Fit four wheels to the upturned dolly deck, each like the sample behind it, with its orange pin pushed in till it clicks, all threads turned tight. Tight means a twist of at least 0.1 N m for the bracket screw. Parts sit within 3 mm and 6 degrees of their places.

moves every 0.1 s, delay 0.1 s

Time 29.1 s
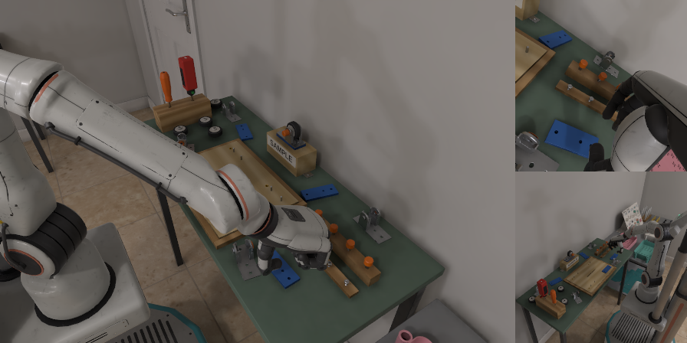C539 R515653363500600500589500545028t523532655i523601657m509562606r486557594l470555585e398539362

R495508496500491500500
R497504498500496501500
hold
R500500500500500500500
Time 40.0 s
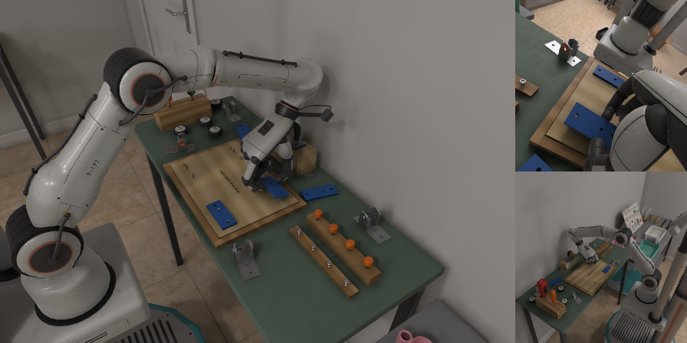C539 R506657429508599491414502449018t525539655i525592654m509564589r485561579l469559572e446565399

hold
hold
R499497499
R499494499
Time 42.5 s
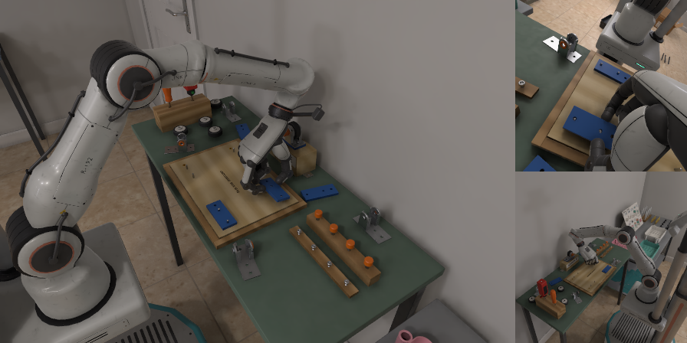C539 R506657429518598491413511452017t524539655i525592655m509564589r485561579l469559572e442561397

R500502499
R500505499
R500506499
R499504499
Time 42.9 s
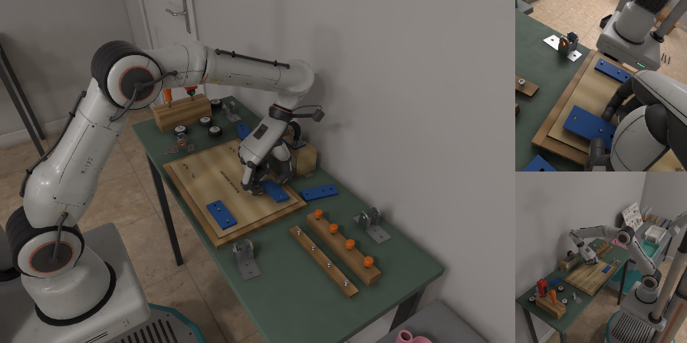C539 R506659429518598491413511452017t524540655i524593655m509564589r485561579l469559572e442562397

R499503499
hold
R499502499500500500500
hold
Rt502510497i501492498
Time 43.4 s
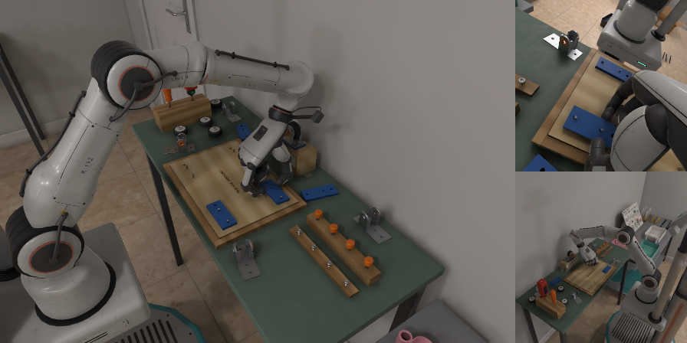C539 R506659429518598491413512452018t525539654i524593656m509564589r485561579l469559572e442561397

Rt500504499i500497499
R499501499t500499500i500501500
Rt500499500
R500499499t500498500i500502500
R500493499t500497500i500503500
R500486500500499500500t499494500i499506501m500499503r500499502l500499502
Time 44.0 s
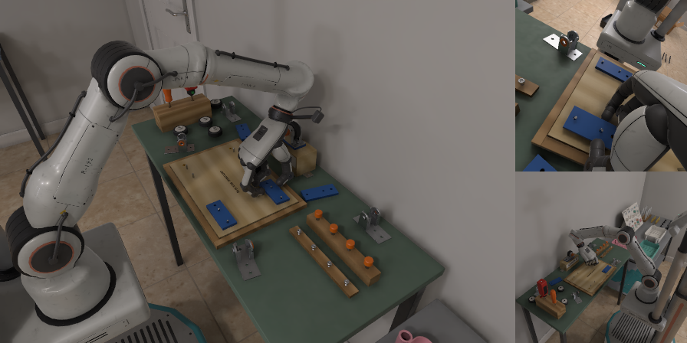C539 R506659429518598491413512452020t524538654i524595655m509564589r485561579l469559572e442562397

R499478500500495500500m500499508l500500504
R498472500499490500500m500499508r500497508l500499505
R496466501499484501500m500500509r500498506l502497508
R493464504498479502500i500501500m500500508
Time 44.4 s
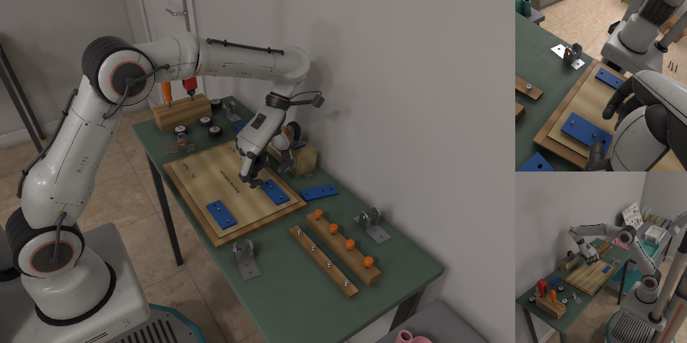C539 R506649429519598493419511443028t524532654i523600656m509563597r486558585l468558577e439559396

R489465507497476501500m500499507r500500503l501499503
R486469511497475501500r500500503l500500503
R483475514497475501500r500500503
R481481516497475501500m500500501r500500503
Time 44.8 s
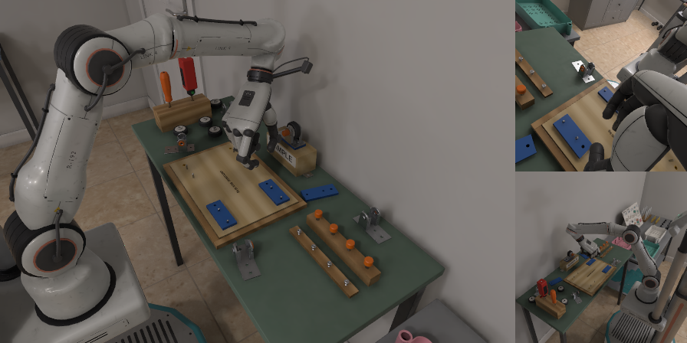C539 R501634433519598497445508417028t524532654i523601656m509562605r486558590l469556583e430554395

R480485519497474502500r500500503
R480488521497474502500
R482492521497474501500
R484494522498474501500
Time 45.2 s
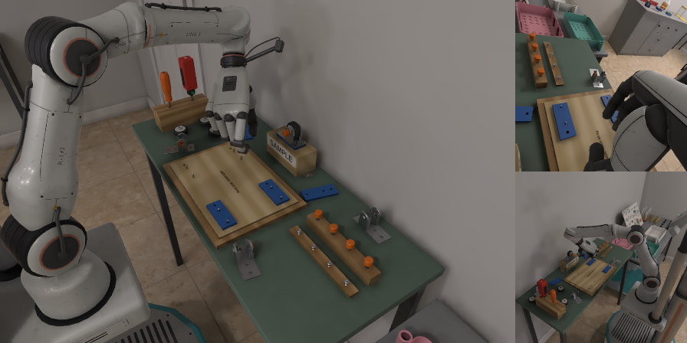C539 R492628442517599500482503402028t524532654i523601656m509562605r486558593l469556584e420550395

R485495523498474502500
R487497523498475502500
R489499525498474501500
R491501526499474501500
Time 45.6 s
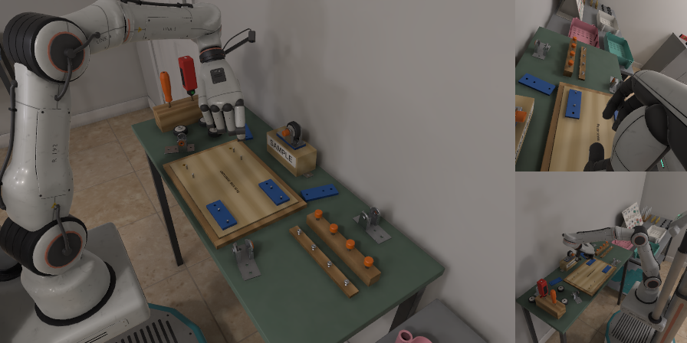C539 R485627453514599502522499403028t524532654i523601656m509562606r486558593l469556584e414547394

R493503525499474502500
R496505525499474502500
R498508525499474501500
R499510525499474501500
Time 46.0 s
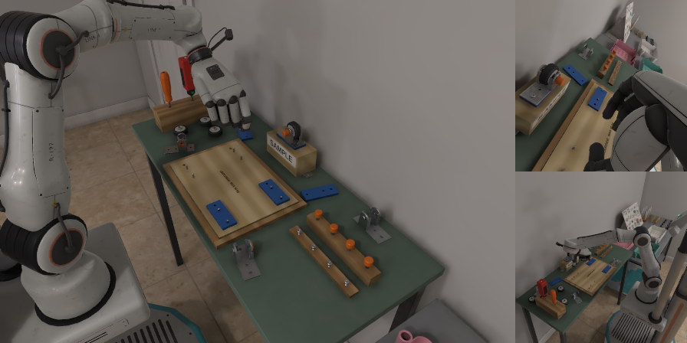C539 R482629465510599504559497419028t524532654i523601656m509562606r486558593l469556584e410547394

R501511525499474502500
R502512525500474502500
R504515524500474501500
R504516523500475501500
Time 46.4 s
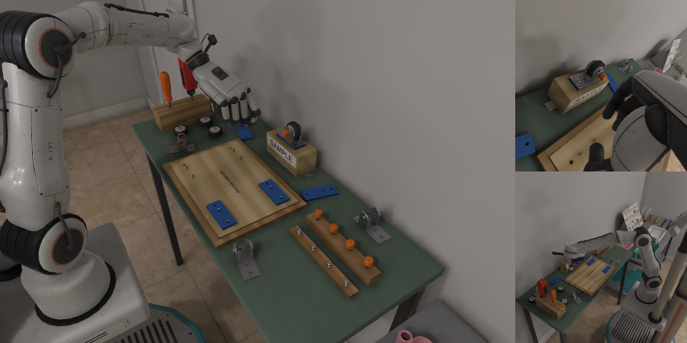C539 R482635476506600503586497449028t524532654i523601656m509562606r486558593l469556584e408546395

R505517524500474501500
R506518524500474501500
R507520524500475502500
R508522525500475502500
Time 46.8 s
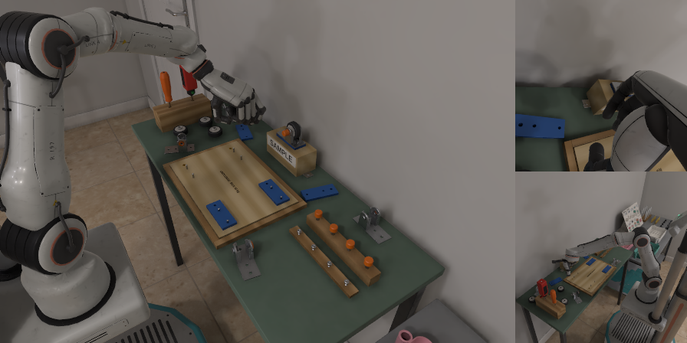C539 R484643488502600501599498488028t524532654i523601656m509562606r486558593l469556584e409547396

R509521525500478501500
R509521524500480501500
R508518519501484501500
R506512512502490500500
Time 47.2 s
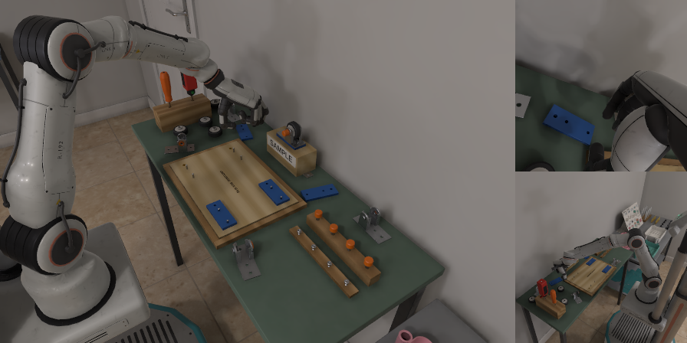C539 R487654500499600498597501523028t524532654i523601656m509562606r486558593l469556584e414551402

R503505505502495500500
R501501501
hold
hold
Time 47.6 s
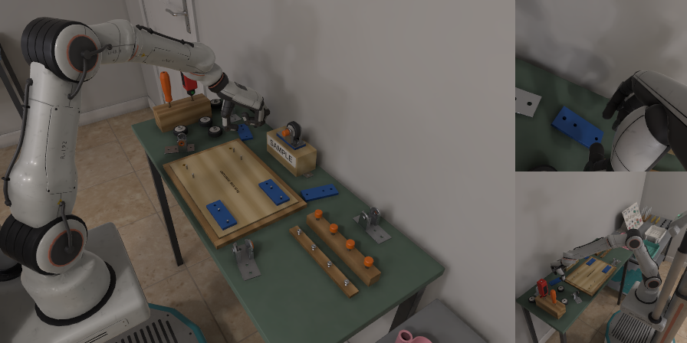C539 R487656502499600500596501528028t524532654i523601656m509562606r486558593l469556584e415552403

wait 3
R501498498
hold
R500499499
hold
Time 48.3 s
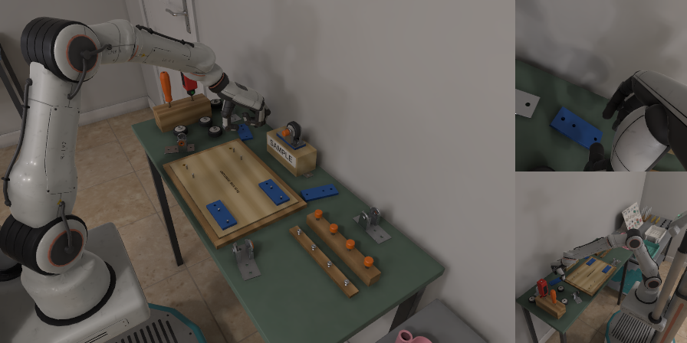C539 R488656502499600500596501528028t524532654i523601656m509562606r486558593l469556584e415551402

hold
R497504504
R495510508500501499500
R495516508
R496518505
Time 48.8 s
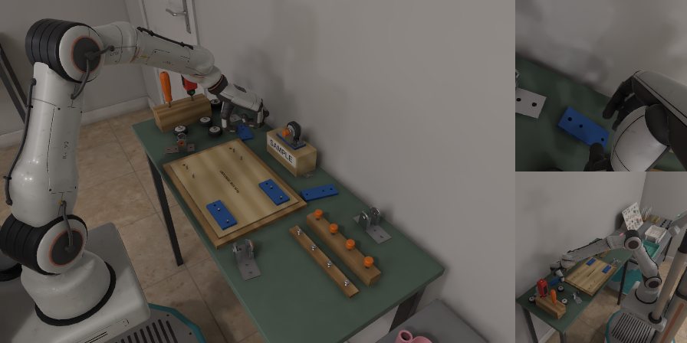C539 R486659505500600500596500527028t524532654i523601656m509562606r486558593l469556584e415553405

R498515501
R499509500
R499505499
hold
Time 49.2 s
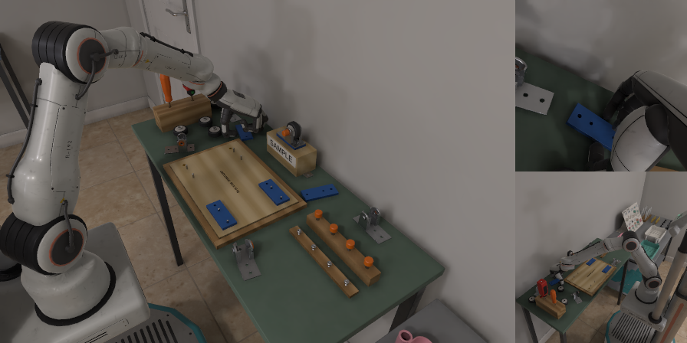C539 R486664506501600500596499527028t523532654i524600655m509562606r486558593l469556584e416555408

Ri500501502
Rt500500501
Rt500505501i500498502
Rt501507500i500496501
hold
Ri500496501
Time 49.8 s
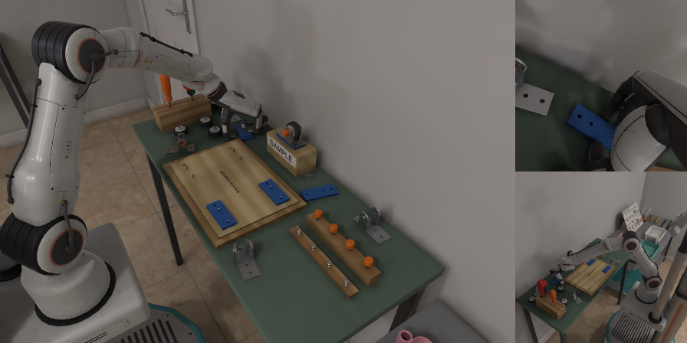C539 R486664506501600501596499527023t524536655i524599656m509562606r486558593l469556584e416555408

Rt500502500i500496501
Ri500500501
Rt500501499i500497500m500500499r500500499l501500499
Rt500506498i501492498m500499495r500500496l501500496
Rt501511496i502488496l501501496
R499501497m500500495r500500496l501501496
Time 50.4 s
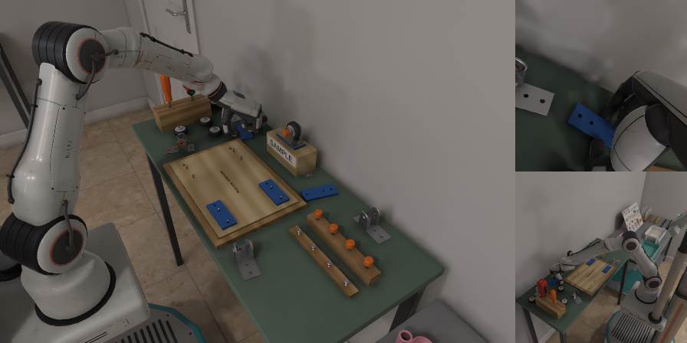C539 R486664506501600501596499527018t524539654i524596655m509562604r486558592l470556583e416555408

R499497497t502512496i502489497m500500495r500501496l501501497
R499493498t501512496r500501496l501501497
R499488499i502488497m500500496r500501496l500501497
R500484499t501513496i502488496m500500496r500501496l500501497
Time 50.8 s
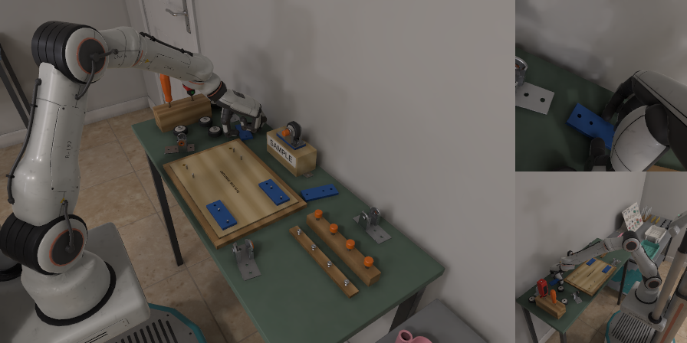C539 R486663506500600500596500527017t524540654i525595655m509561597r486558586l470558578e415554407

R500483499m500500496r500501496l500501497
R500485499m500501496r500501496l500501497
R500488499
R500492499i501488495m500502498r499502498l500500498
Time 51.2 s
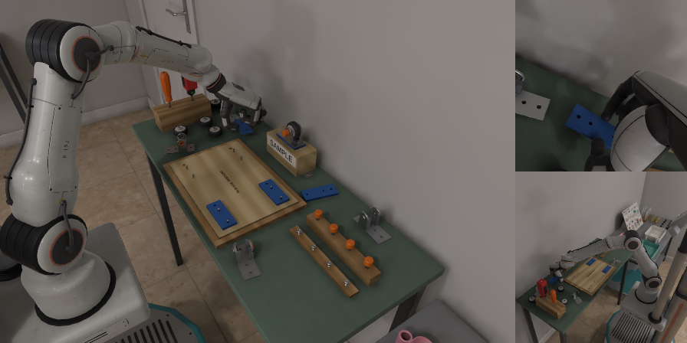C539 R486656506500600500596500527017t524540655i525595656m509562591r486559581l469559573e414553405

hold
hold
hold
R499495490500499500500
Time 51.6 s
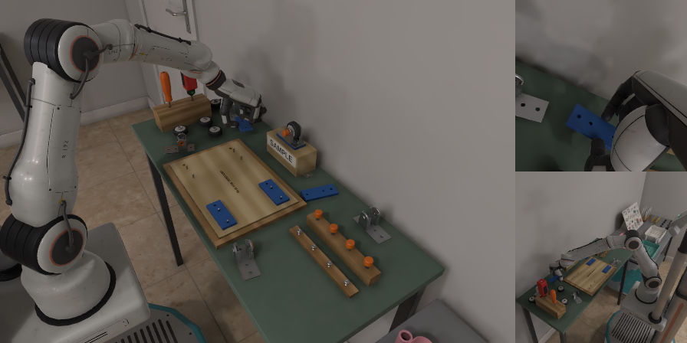C539 R486655506500600500596500527018t524540655i524595656m509563590r485561579l469559572e414553405

R499491480500497500500
R500485469501494501500
R500482459502491502500
R500481452502489502500
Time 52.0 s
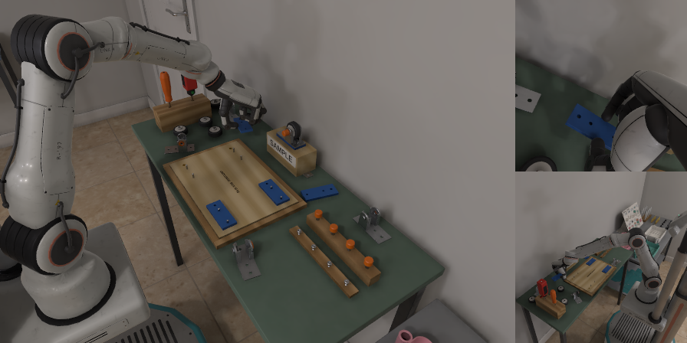C539 R486652498500600500595500532018t524540655i524595656m509563590r485561579l469559572e412548397

R500483450502488501500
R500490456501490501500
R500497463500493502500
R500506476500495502500
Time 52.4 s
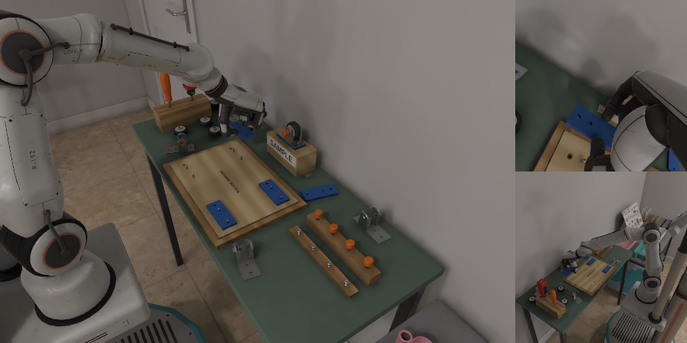C539 R487645478499600503588500547018t524540655i524595656m509563590r485561579l469559572e406541378

R500511489
R500509496
hold
hold
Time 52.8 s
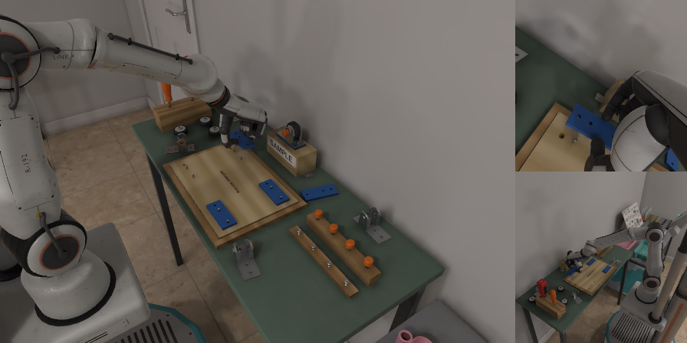C539 R487649472497600503586501551018t524540655i524595656m509563590r485561579l469559572e404541375

R493502497
R487505495
R488506494500500499500
R492507496
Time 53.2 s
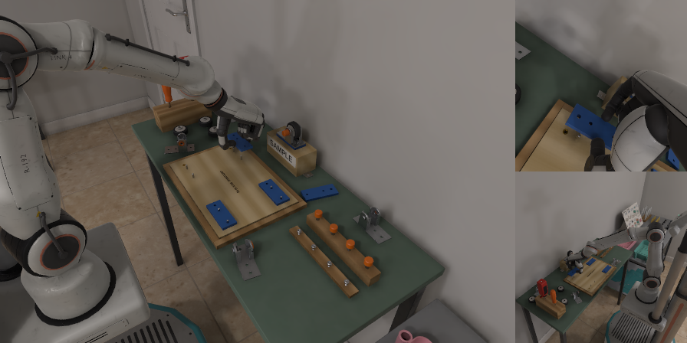C539 R484650471497600503586501551018t524540655i524595656m509563590r485561579l469559572e403541374

R495508497
R497506498
R499505499
R500505499
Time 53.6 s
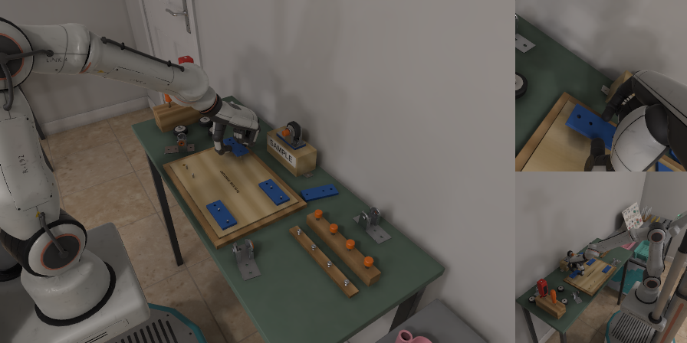C539 R482653469498600503586501551018t524540655i524595656m509563590r485561579l469559572e403540374

R500505499
R500504499
R500504499
R500504499501500500500
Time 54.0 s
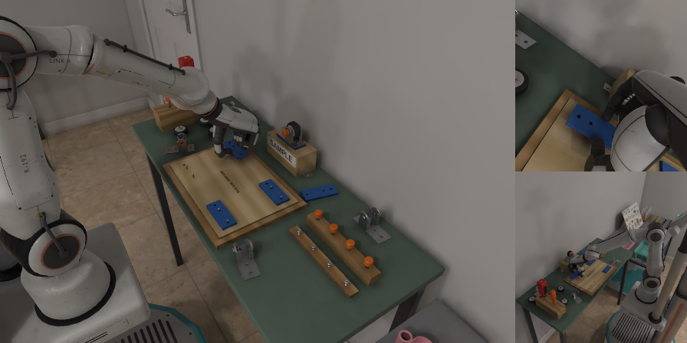C539 R482656469497600503586501551018t524540655i524595656m509563590r485561579l469559572e403541375

hold
hold
hold
R499502499
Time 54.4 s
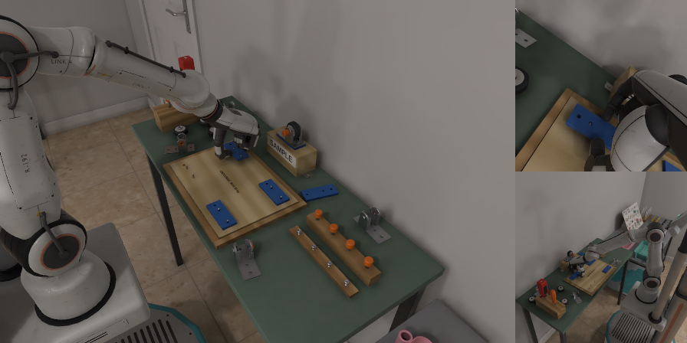C539 R482657469497600503586501551018t524540655i524595656m509563590r485561579l469559572e404541375

R499505500
R499505500
R499504499
hold
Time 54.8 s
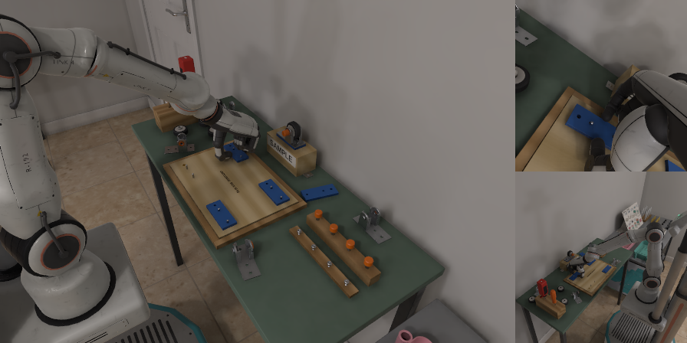C539 R481659469497600503586501551018t524540655i524595656m509563590r485561579l469559572e404541376

hold
R500500499t501510496i501491497m500500499
Rt500503499i500497499m500500499
R500499499t500499500i500501500m500500501
R500498499t500499500m500500501
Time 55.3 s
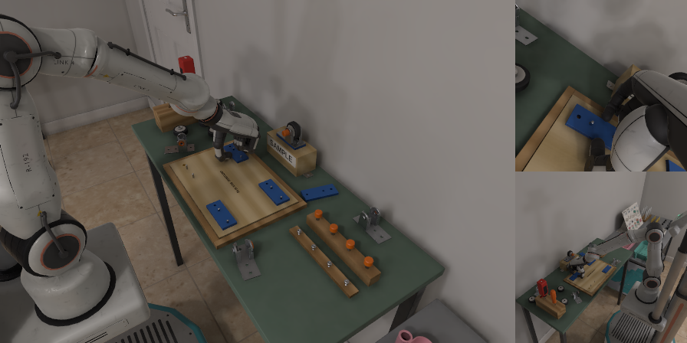C539 R481659469497600503586500551018t524539655i524595656m509563589r485561579l469559572e404541376

R500492499t500498500i500502500
R499486499500499500500t500497500i500502500
R499479499500497500500t499494500i499505501m500499503r500499502l500499502
R499474498500495500500i499504500m500499508r500499505l501498505
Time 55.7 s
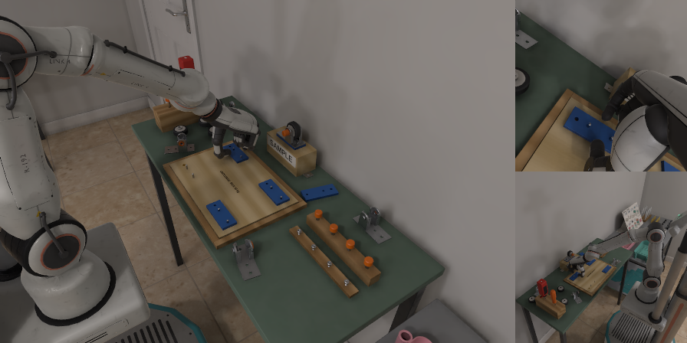C539 R481655469497600503585501552023t524536655i524598656m509563590r485561580l469559572e403541374

R497471492500493500500m500500508r500498505l501498504
R496473486500491500500m500500509r500498509l501498507
R498481480500490500500t500499500m500499507l500499505
R501489477500490500500m500499505r500499507l500500504
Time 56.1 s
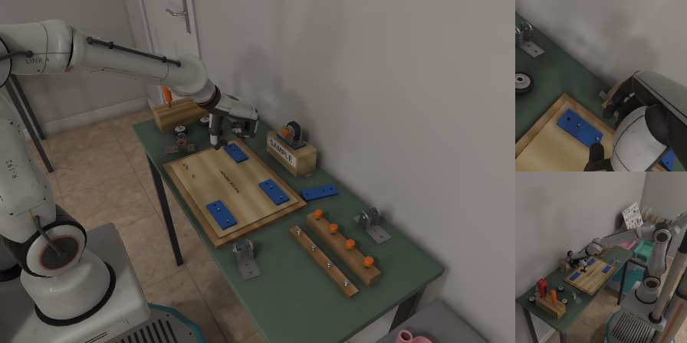C539 R480644465498600503579500561028t523532655i523601656m509562601r486558588l469556579e398540367

R505495476500490501500m500500503r500500503l501500502
R507499478500490501500r500500502l501500502
R509500480500491500500r500500501l501500502
R511500481499491500500l501500502
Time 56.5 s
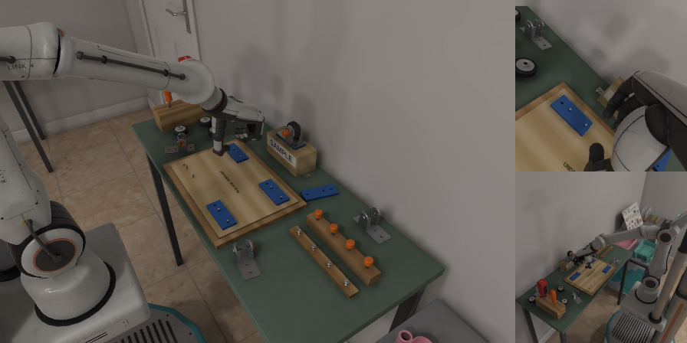C539 R483642455498600503569500573028t523532655i523601656m509562605r486557593l469556583e394539363

R513500481499490500500
R515500481500489500500
R517500480500488500500
R519500479500486499500
